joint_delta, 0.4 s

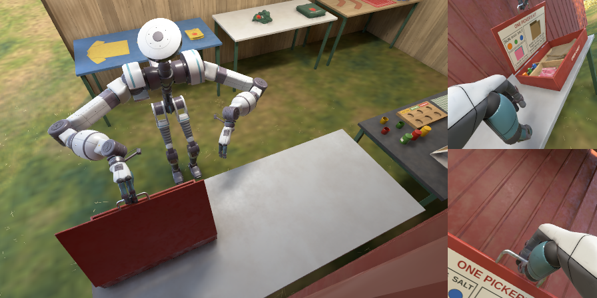R joints 98 65 -61 109 19 -46 64, 877 -351 480, 75 0 -66, 66 0 75, 0, tips 20 53 151, 30 63 153, 6 61 151. L joints 56 63 -37 134 52 -60 27, 595 182 192, 16 -11 -98, -82 53 -19, 44, tips 22 -26 153, 30 -90 155, 6 -90 155. Torso joints 471. Base. Camera 1424 -182 1369, -57 25 -78, 40 92 0

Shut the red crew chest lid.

R426573519610411488594500t505527487i499480490m501497498 L501500500501500499500500t500500500i500500500m500500500 B500500500
